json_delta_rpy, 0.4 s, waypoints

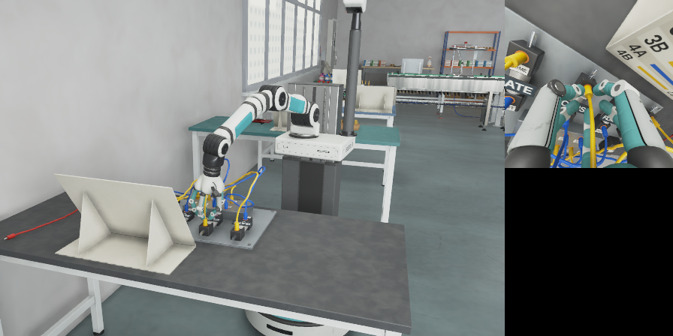R 793 -104 913, 3 -15 -99, -22 -96 14, 34, tips 0 -24 146, 23 -8 146, 15 21 147, -15 20 146, -23 -7 146. Base. Camera 1980 644 1499, -86 -41 -29, -43 90 1

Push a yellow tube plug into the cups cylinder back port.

{"arm": {"position": {"x": 2.8, "y": 1.6, "z": 11.2}, "rotation": {"roll": 14.0, "pitch": -0.2, "yaw": -31.9}, "grip": 0.21, "thumb": {"thumb_x": 0.0, "thumb_y": 0.1, "thumb_z": -1.0}, "index": {"index_x": 0.7, "index_y": -0.3, "index_z": -0.6}, "middle": {"middle_x": -1.0, "middle_y": -1.0, "middle_z": 0.0}, "ring": {"ring_x": 0.8, "ring_y": -0.4, "ring_z": 0.2}, "little": {"little_x": -0.2, "little_y": -0.3, "little_z": -0.6}}, "base": {"forward": -0.1, "left": 0.3, "turn_left": 0.0}}
